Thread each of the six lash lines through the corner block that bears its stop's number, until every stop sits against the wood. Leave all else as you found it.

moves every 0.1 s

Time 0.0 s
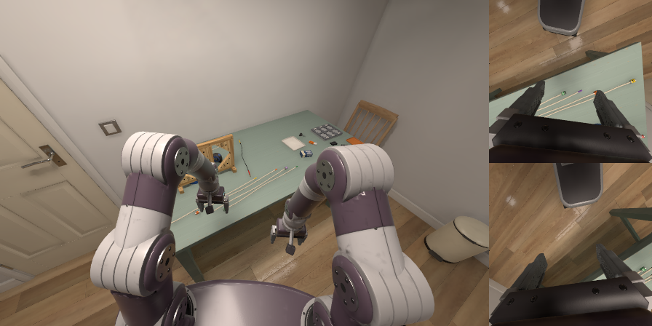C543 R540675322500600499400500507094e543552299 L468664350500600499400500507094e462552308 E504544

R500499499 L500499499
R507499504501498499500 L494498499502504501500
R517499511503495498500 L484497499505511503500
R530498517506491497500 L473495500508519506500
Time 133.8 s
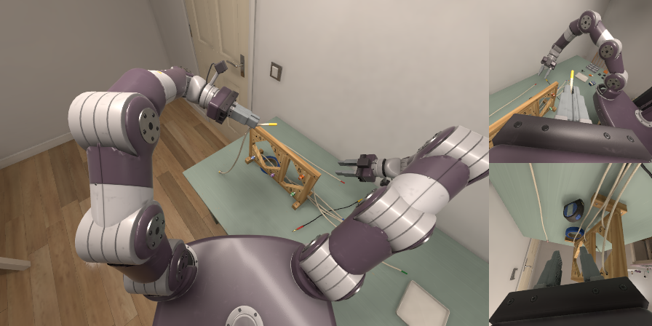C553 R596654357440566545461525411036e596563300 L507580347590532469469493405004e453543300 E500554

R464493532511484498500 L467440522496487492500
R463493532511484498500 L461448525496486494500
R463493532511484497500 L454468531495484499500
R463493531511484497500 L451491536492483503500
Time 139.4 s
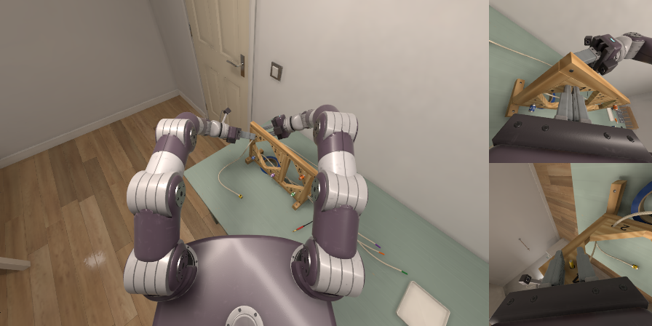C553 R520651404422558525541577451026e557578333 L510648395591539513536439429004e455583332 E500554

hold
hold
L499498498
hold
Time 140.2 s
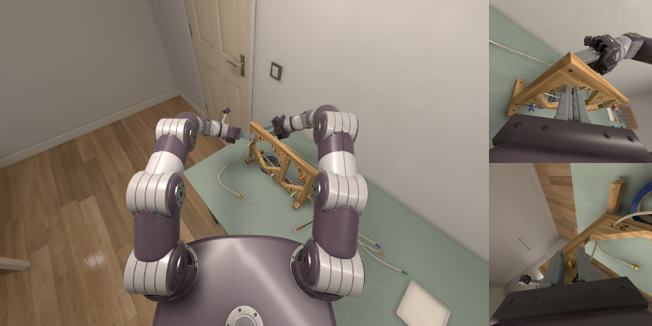C553 R520651404422558525541577451026e557578333 L510648395591539513536439429004e455583332 E500554

hold
R500498499500500500474
hold
hold
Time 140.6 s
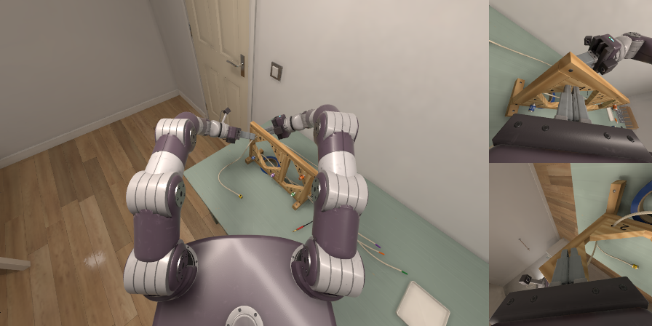C553 R520651404422558525541577451005e557578333 L510648395591539513536439429004e455583332 E500554

hold
hold
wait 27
L500499499500500500532
hold
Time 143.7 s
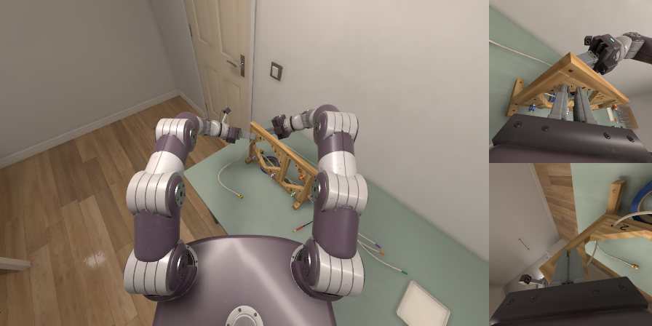C553 R520651404422558525541577451005e557578333 L510648395591539513536439429032e455583332 E500554

hold
hold
hold
R505500503 L497498499
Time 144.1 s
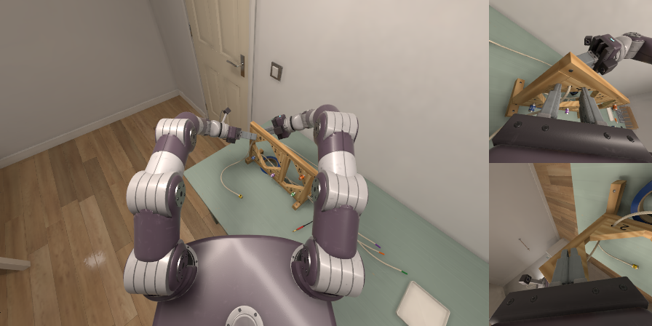C553 R520651404422558525541577451005e557578333 L510648395591539513536439429036e455583332 E500554

R513500507499501500500 L494497499
R525503507495506501500 L491495499
R536506501491511501500 L488493499
R546509488487517501500 L481488497499500500500
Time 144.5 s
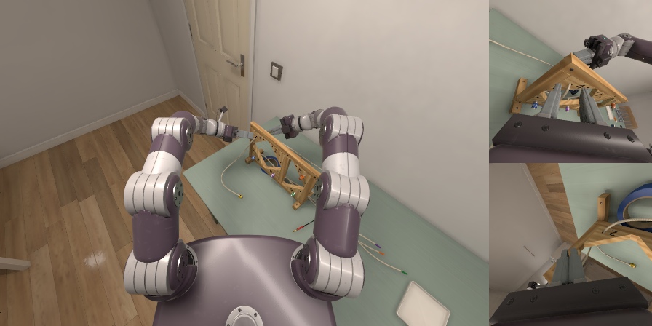C553 R532653406424559528534572440005e562581333 L506646395591539513536439430036e453582332 E500554

R550513474483521501500 L473481494498499500500
R553515464480523501500 L464470495492492501500
R557517459480523501500 L459462499484484501500
R559518456480523501500 L461461501479479502500
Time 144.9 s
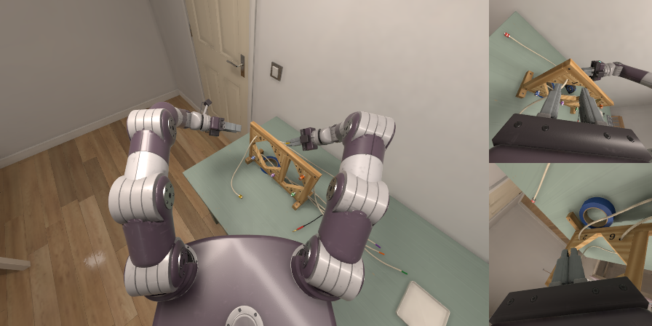C553 R556660392433566535507553415005e573574326 L491633394588542521546429446036e446571327 E500554

R558519455480524501500 L468465502478477502500
R555519452480525501500 L474472500484481504500
R553518450480526500500 L479476497492488506500
R553518448481525500500 L485484497497495506500
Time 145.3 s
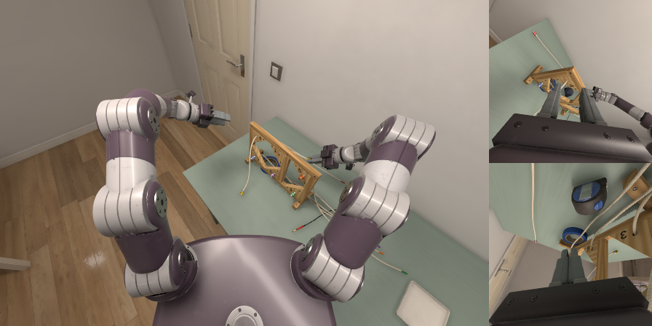C553 R578668372446575538473528408005e584570317 L480622394579552532560425473036e443558317 E500554

R553517448483524500500
R552517447483525499500
R551517446483527498500 L500500499500500500500
R549516445484529497500
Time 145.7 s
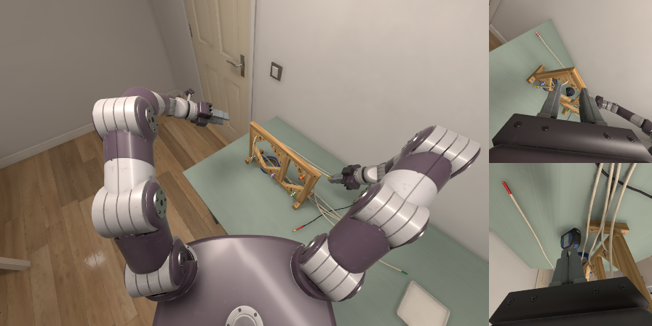C553 R600675350461584538440508421005e595567305 L480622394578553532561426473036e443557316 E500554

R547515444485529497500
R547515446488523497500
R548515451492515497500 L500499499
R541513461495508498500
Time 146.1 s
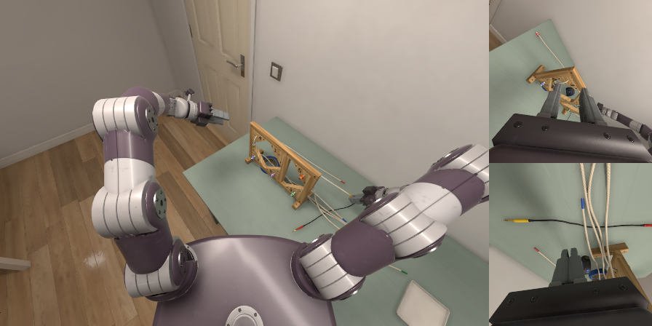C553 R620681329474590536419500441005e604568294 L480621394578553532561426473036e443556316 E500554

R530510471
R517505483
L498499499
hold
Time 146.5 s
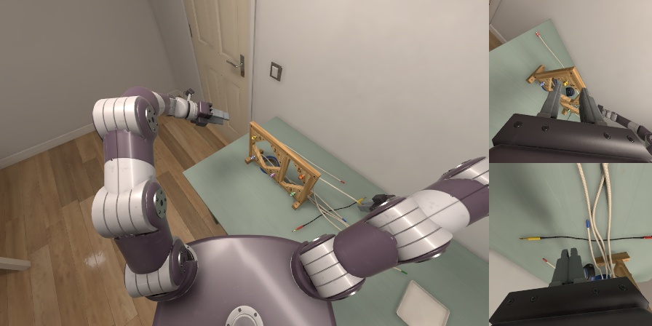C553 R626684324475590535419500442005e608571289 L479621394578553532562426473036e443557316 E500554

R499498499500500499500
R499499499
hold
hold
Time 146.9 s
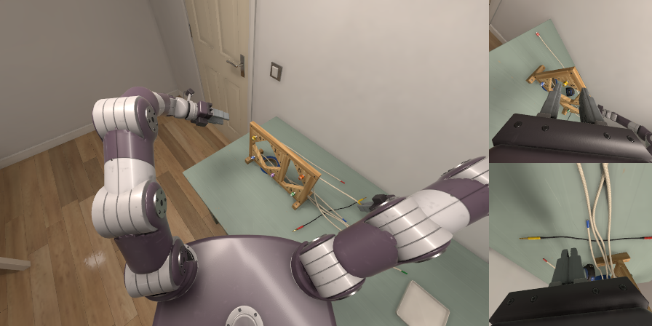C553 R626684324475591535419500442005e608571289 L480621394578553532562426473036e443556316 E500554

hold
hold
R498498500
hold
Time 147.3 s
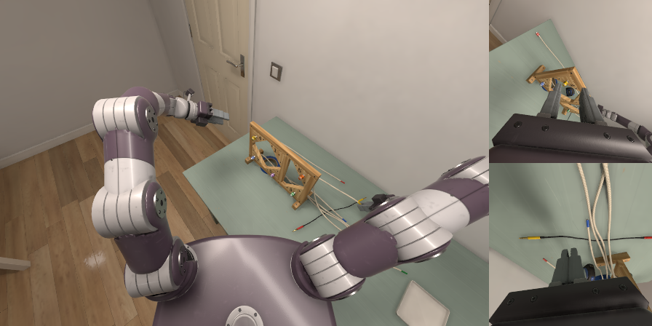C553 R626683324475591535419500442005e608571289 L480621394578553532562426473036e443557316 E500554

hold
hold
hold
R501500497
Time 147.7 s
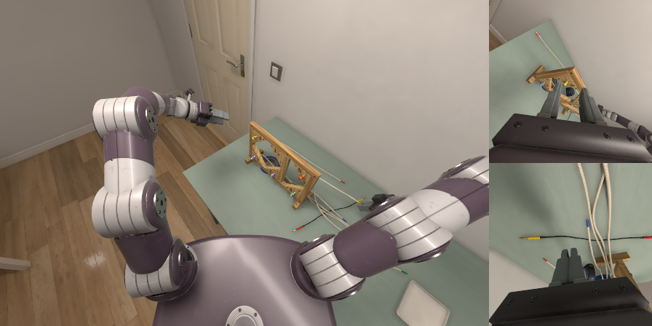C553 R626683324475591535419500442005e608571289 L480621394578553532562426473036e443556316 E500554

R503500496 L498499499
R504500496
R504500496
R504500496
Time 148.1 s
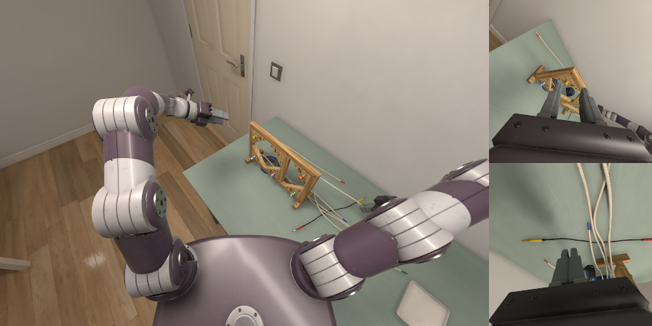C553 R627684322475591535419500442005e609572288 L479621394578553532562426473036e443557316 E500554

R504500496
R504500496
R505500496
R505500495
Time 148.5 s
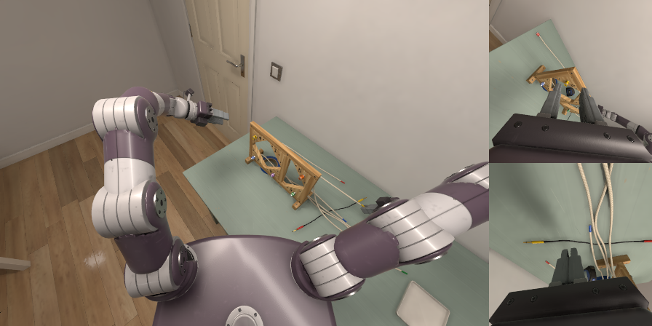C553 R629685321475590535419500442005e610573287 L479621394578553532561426473036e443557316 E500554

R499499499
hold
hold
hold
hold
